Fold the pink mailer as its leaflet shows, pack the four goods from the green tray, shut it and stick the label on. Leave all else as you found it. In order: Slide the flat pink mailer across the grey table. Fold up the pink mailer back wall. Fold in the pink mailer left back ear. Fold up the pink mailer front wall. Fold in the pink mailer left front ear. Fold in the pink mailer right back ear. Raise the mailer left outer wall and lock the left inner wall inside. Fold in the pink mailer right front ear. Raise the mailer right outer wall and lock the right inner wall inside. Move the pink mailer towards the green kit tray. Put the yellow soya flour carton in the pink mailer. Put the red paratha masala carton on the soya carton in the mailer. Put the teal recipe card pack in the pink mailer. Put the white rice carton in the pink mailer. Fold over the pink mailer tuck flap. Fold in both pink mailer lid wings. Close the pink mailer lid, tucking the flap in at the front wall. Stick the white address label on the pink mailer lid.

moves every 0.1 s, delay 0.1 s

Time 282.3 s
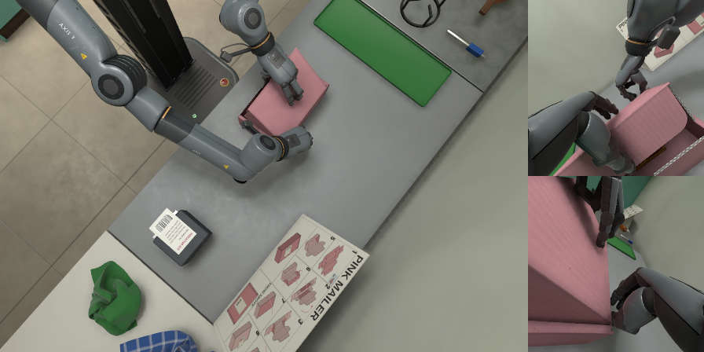C582 R521735302508600502589492546011t516533624i525560625m506561624r487540566e422666321 L510718339510599491424514564082t516501624i528403626m506401625r487459562e517663444

Lt501493501i500503500m500503500
Lt501491501m500503500
Lt500491500i500502500m500503500r500500499
Rt502500499 Lt501490500i500503500m500503500
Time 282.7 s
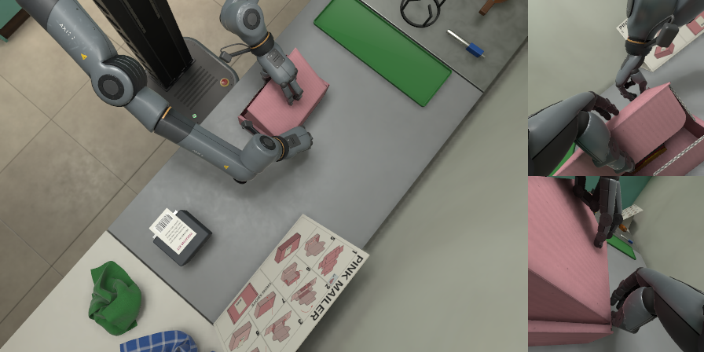C582 R521735302508600502589492546011t516533624i525560625m506561624r487540566e422666321 L510718339511599491424514564077t517499625i528406626m506404625r487459562e517663444

Lt501490500i500504500m500504500
Rt502500499 Lt501489500i500505500m500505500
Rt502500500 Lt501488500i500506500m500505500r500500499
Lt501488499i500507500m500505500r500499498
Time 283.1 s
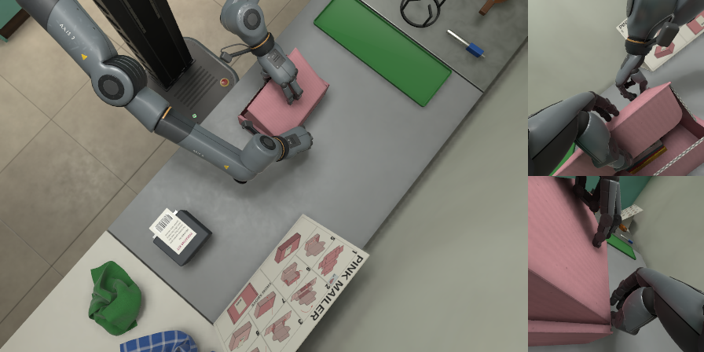C582 R521735302508600502589492546011t517533623i525560625m506561624r487540566e422666321 L510719339511599491424514564068t517493625i528409626m506408625r487459561e517663444

Lt500492499i500505500r500499497
Lt500496499
Rt500500501 Lt500500499r500499498
L499502501500500499500t501501500i500503500m500501500r500500499
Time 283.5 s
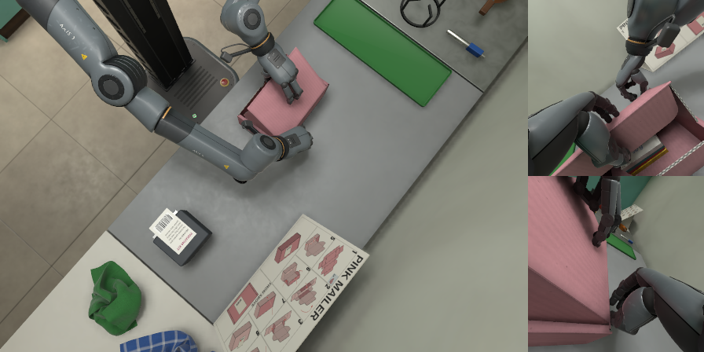C582 R521735302508600502589492546011t518533623i525560625m506561624r487540566e422666321 L510718339511599490424515564060t516488624i527411625m506411625r487458558e517663444

Rt499500500 L498505501498500498500t501501500i500502499m500500499r500501501
L497509502497500497500t501501500r500501503
L496510503i500501500m500499500r500501504
Rt499500500 L495510503501500500500t500499500r500501504
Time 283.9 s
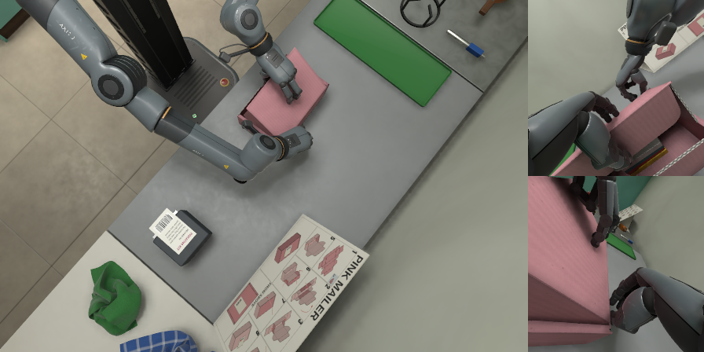C582 R521735302508600502589492545011t518533624i525560625m506561624r487540566e422666321 L510720339514598488425519563065t517492624i527410625m506411624r487458559e516664445

L494509504503500504500t500499500r500501503
L493509505505500506500i500502500m500501500
L494508504506500507500t500499500i500502500r500500499
L494506504506500508500t500501500i500499500m500501500r500499498
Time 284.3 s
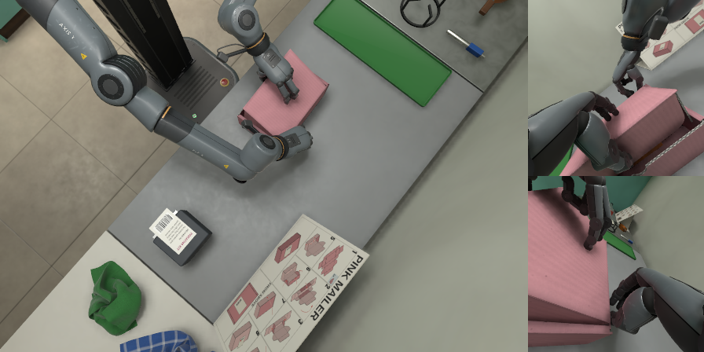C582 R521735302508600502589492545011t517533624i525560625m506561624r487540566e422666321 L507722341511599490424515563072t517495623i528407625m506406624r487459563e516665445

L494505503506500508500t500501500i500499500m500501500
R498496498t500499500i500501500 L495506503507501508500m500503500
R491483491501501498500 L495507503508501510500t500501500i500500501m500503500e502495495
R483471485502503496500t500498500i500502500m500502500 L495507503508500510500t500506500i500496500m500500501r500500501e502495494
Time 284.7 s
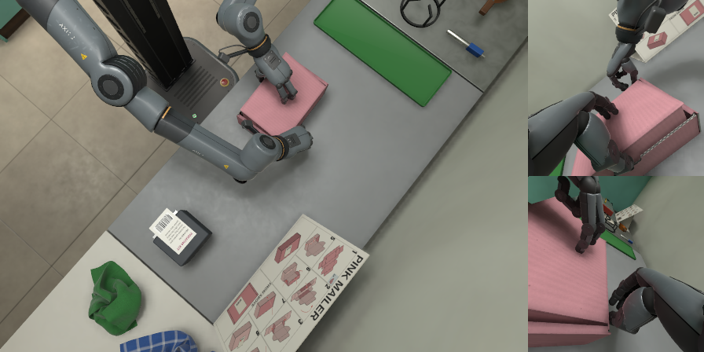C582 R521734302508600502589492545011t517533624i525560625m506561624r487540566e421666321 L505724342502600498423503564078t517498623i528405624m506401623r487458561e516665444

R473471483504505492500t500498500 L497507502505500506500t500507500r500501503
R464478485505506489500t500497500i500503500m500503500 L498506500t500505500r500501504
R458484487506507487500t500497500i500503500m500503500 L499505500501500501500t500501500i500501500m500501501r500501504
R455487488507507486500
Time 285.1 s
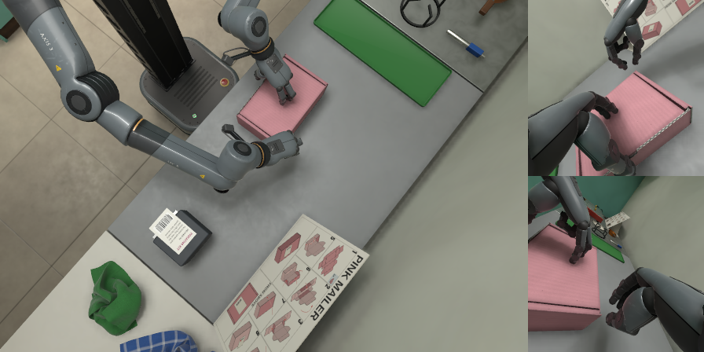C582 R510723296519598505590480539015t517531624i525562625m506563624r487540566e402669313 L504726343494600505424492564087t516504623i528401624m506401624r487459563e516664443

R454491487508508486500t500496500i500504500m500503500e443522511 L499499500m500502501r500500502
R454493485509508486500t500498500i500502500 L499493500i500501500m500502502
R453497484508508488500t500497500i500503500m500503500 L500488500
R452499483508508490500 L503486501500501501500t500497500i500503500m500503500
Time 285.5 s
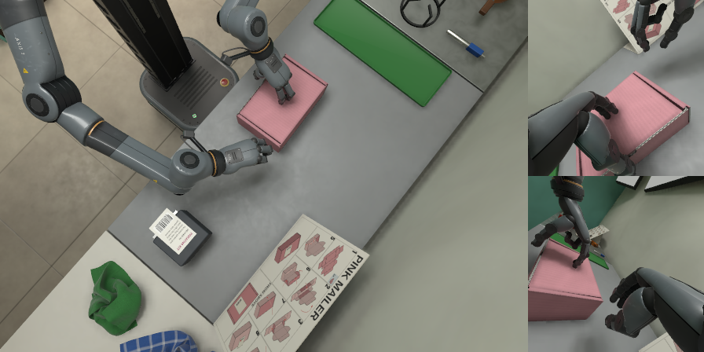C582 R491718291540591511587458526023t516527624i525566625m506566624r487540566e376678317 L503725343493600506424491564085t516504623i528403624m506401625r487460566e516663443

R451502482509508491500t500497500i500502500m500502500 L508489505499507500500t500496501m500501500
R451504481509508491500i500502500m500502500 L515493508498512499500t500490501i500505501m500503499r500500499
R452506481509508492500 L518495510498514498500t500497500i500503500m500503499r500500501
R452506481509508493500t500498500i500502500m500502500e478509522 L519495510498514498500t500497499i500505500m500504499
